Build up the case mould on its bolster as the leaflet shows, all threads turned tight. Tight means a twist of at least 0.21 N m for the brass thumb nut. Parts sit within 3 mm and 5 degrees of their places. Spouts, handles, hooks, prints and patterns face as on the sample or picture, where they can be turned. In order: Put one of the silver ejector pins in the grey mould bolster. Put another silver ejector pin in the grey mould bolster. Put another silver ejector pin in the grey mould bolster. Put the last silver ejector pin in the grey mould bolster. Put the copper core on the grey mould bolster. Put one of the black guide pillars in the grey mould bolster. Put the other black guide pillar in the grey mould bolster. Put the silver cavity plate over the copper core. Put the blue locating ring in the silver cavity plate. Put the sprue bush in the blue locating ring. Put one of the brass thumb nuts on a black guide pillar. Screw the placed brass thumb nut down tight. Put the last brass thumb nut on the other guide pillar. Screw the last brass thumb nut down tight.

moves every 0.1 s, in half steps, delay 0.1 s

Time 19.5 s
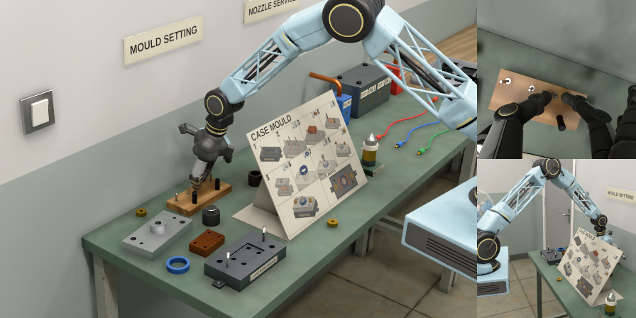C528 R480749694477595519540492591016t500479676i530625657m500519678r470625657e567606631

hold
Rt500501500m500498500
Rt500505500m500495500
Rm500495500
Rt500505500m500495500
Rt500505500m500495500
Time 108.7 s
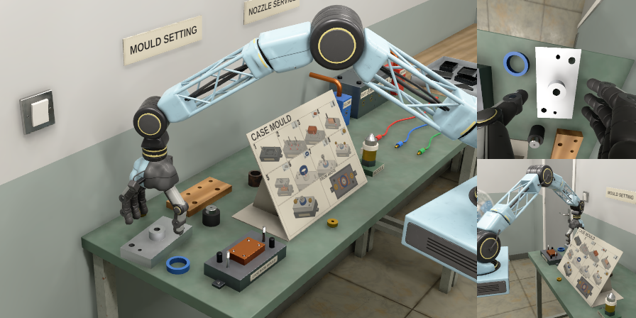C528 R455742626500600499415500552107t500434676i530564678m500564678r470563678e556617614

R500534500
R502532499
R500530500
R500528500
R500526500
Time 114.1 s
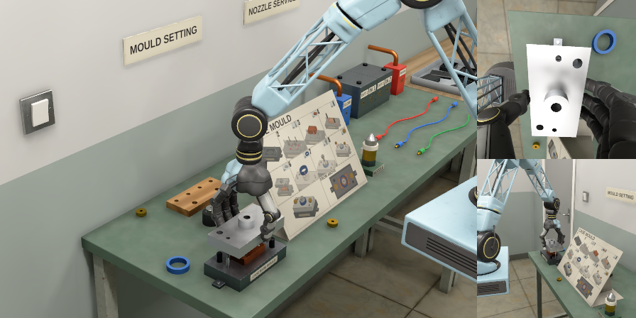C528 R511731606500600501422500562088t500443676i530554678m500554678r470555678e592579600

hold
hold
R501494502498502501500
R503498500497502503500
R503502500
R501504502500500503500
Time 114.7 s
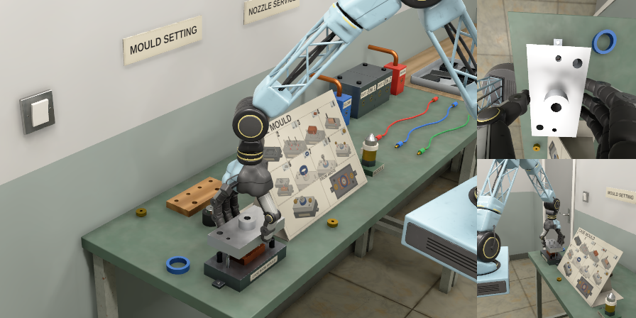C528 R511732606499600499422500563088t500443676i530554678m500554678r470555678e592579601

R500504500
R503504500
R503504500
R500504500
R500504500
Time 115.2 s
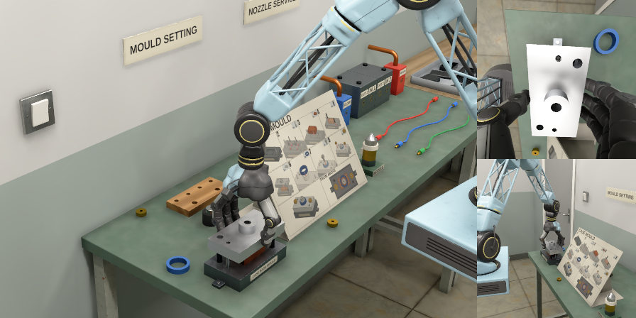C528 R511735606499600499422499563088t500443676i530554678m500554678r470555678e590580601

R501504502
R503504500
R503504500
R502504499
R500502500
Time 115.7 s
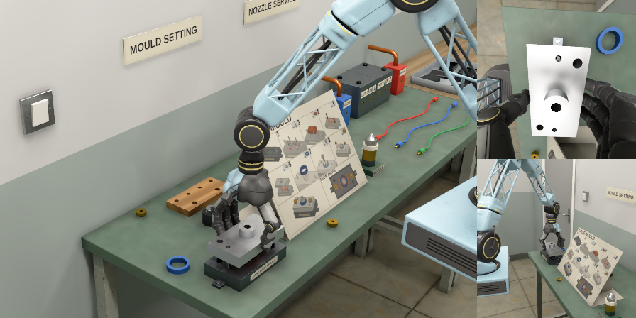C528 R511738606499600499422499563088t500443676i530554678m500554678r470555678e588581601

R500502500
R501504502
R501504502
R501504502
R502504499
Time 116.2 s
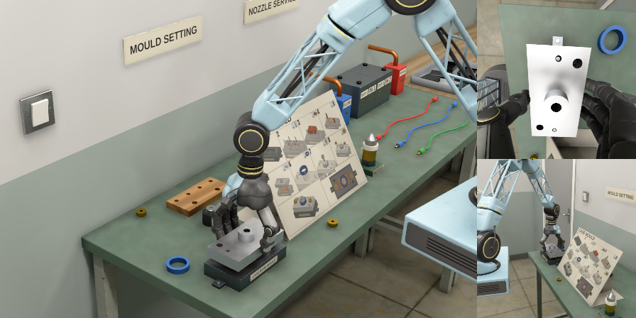C528 R511741606499600499422499563088t500443676i530554678m500554678r470555678e587583601

R502504499
R501504502
R501504502
R500502500
R502502499
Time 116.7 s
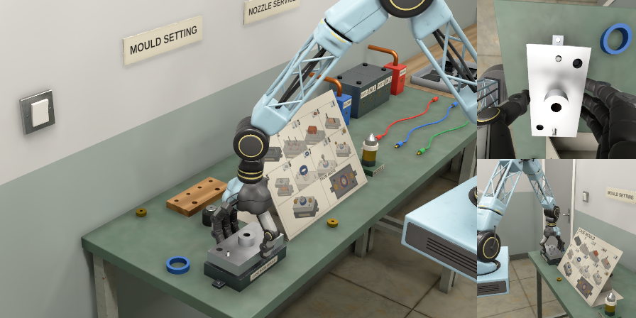C528 R511744606499600499422499563088t500443676i530554678m500554678r470555678e585584601

R503500500
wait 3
R500500500t500520498i500488499m500488499r500489499
R500498500t500499500i500499500m500499500r500499500
Ri500501500m500501500r500501500
hold
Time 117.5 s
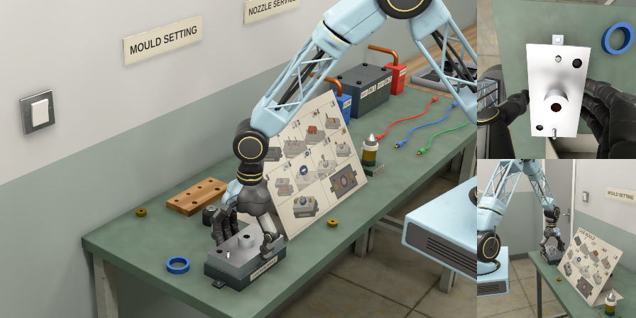C528 R511745606499600499422499563092t500440676i530556678m500556678r470556678e584585601

R503496500t500501500i500501500m500501500r500501500
Rt500500501i500501500m500501500r500501500
R500498500t500496500i500505500m500505500r500505500
Rt500493500i500508500m500508500r500508500
Ri500506500m500506500r500506500
Rt500497500
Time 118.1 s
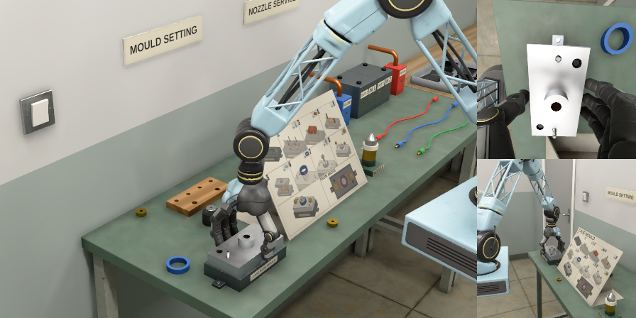C528 R511744606499600499422499563103t500436676i530562678m500562678r470562678e584584601

hold
Rt500496501i500510500m500504501r500510500
Rt500487502i500525497m500513501r500525497
Rt500481502i500545489m500521501r500545489
Rt500478499i500545483m500521499r500545483
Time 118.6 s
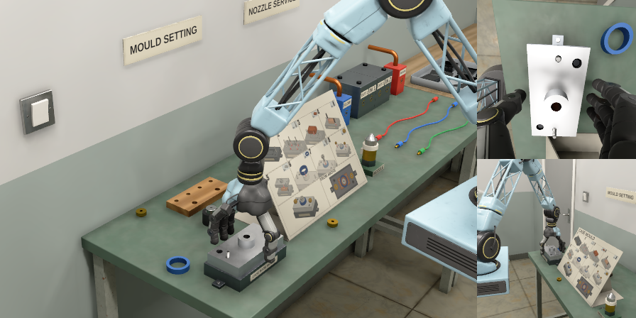C528 R511744606499600499422499563130t500423678i530589676m500577680r470589676e584584601

Rt500486499i500531485r500531485
Rt500491498i500515490m500506499r500515490
Ri500508494r500509493
Ri500506495
R501496502t500501500i500504497m500498500
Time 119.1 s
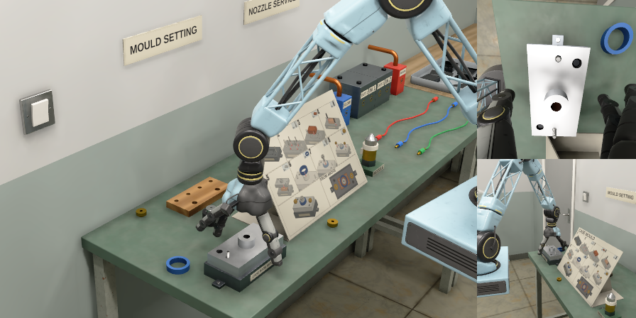C528 R511744606499600499422499563152t500408676i530623658m500591678r470624658e584584601

R501478502500504503500t500505500m500494500
R497454500500510506500t500508500m500492500
R476432497499522511500t500510500m500491500
R448428495498532515500t500510499m500490499
R413454494498534510500t500509499m500490499
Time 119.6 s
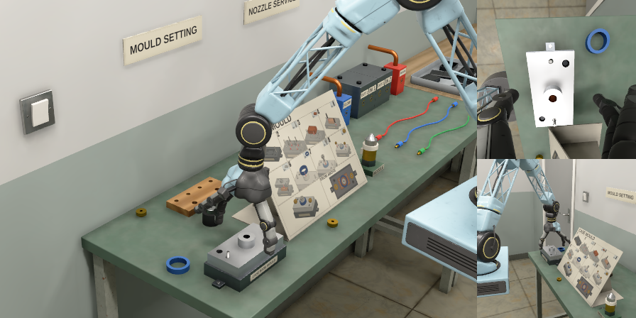C528 R506732605491600499433494574136t500419676i530625657m500578678r470624657e592579599

R390488493497532500500t500507500m500490500
R381518492496528493500t500506500m500490500
R389530491499526490500t500506500m500489500
R411538493499522490500t500507499m500489500
R431550494499518490500t500508499m500489500
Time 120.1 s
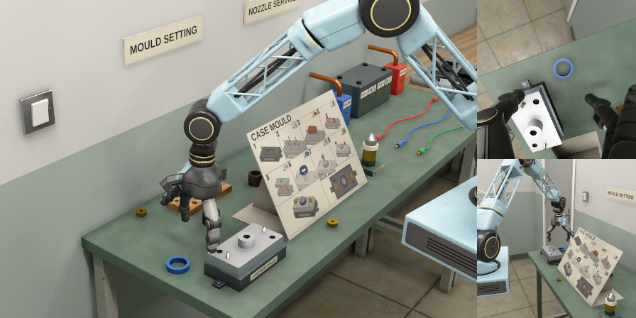C528 R477735603497600500455499589109t500429676i530625657m500562678r470624657e572596594

R453558498499510493500t500508500m500489500
R473558500t500508500m500488500
R489546499t500509500m500489500
R497532500t500509500m500495500
R500518500t500509500m500496500
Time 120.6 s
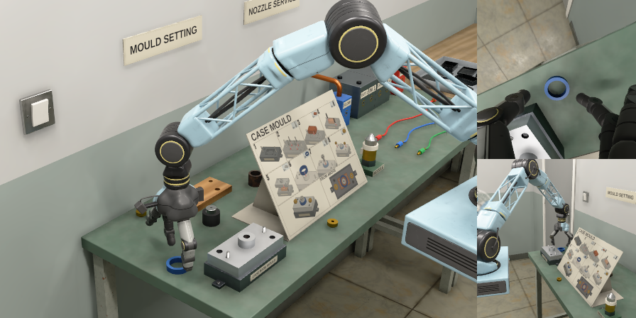C528 R470748603501600499459501591082t500441676i530625657m500546678r470624657e561608594

Rt500509500m500498500
Rt500509500
Rt500503500m500494500
Rt500515498i500497503m500474495r500496503
Rt500502500i500499500m500501500r500500499
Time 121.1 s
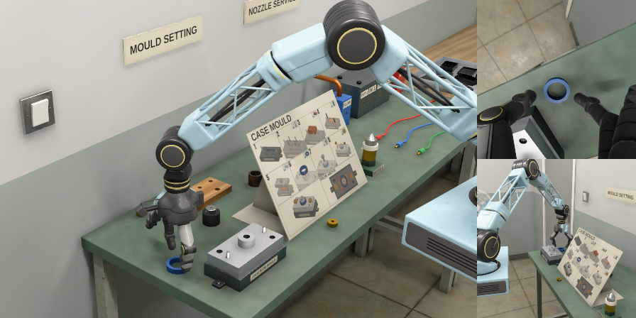C528 R470749603500600499459501591062t500452676i530624657m500537677r470623658e561609594

Rt500502500i500500499r500501499
Ri500502498
hold
Rt500499500
hold
hold
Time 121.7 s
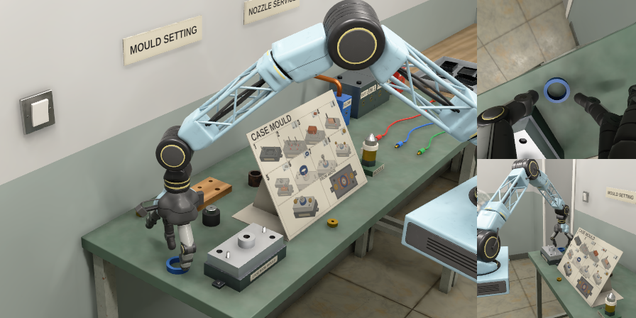C528 R470749603500600499459501591067t500454676i530625657m500544678r470625657e561609594

R501502502
R500506500
R500510500501502502500
R500512500
R500510500
R498510501
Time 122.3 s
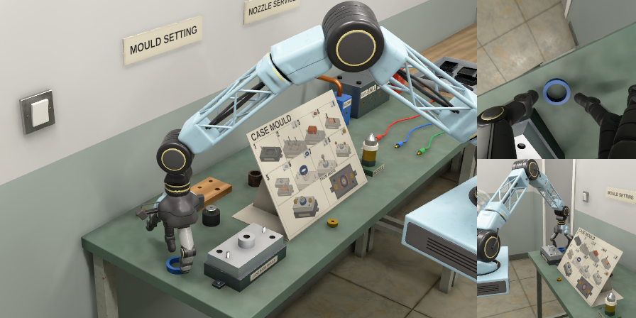C528 R470752603500600500460500591067t500454676i530625657m500544678r470625657e560610593

R500512500
R500512500
R501510502
R501510502
R500508500
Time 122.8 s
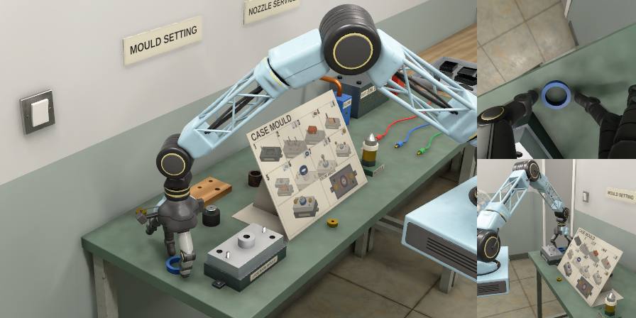C528 R470755603500600500460500591067t500454676i530625657m500544678r470625657e559611593

R500504500
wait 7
Rt500502500m500498500
Rt500505500m500495500
hold
Rt500505500m500495500
Rt500505500m500495500
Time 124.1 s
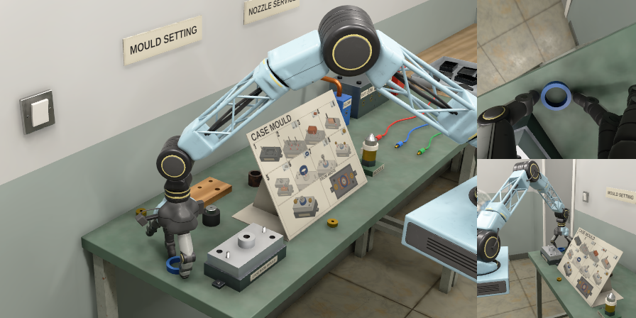C528 R470755603500600500460500591060t500457676i530625657m500540678r470625657e559612593

Rt500505500m500495500
Rt500505500m500495500
Rt500502500i500499501
Rt500505499i500495505m500490498r500495504
Rt500509498i500493506m500485496r500493506
Ri500493506m500485496r500492506
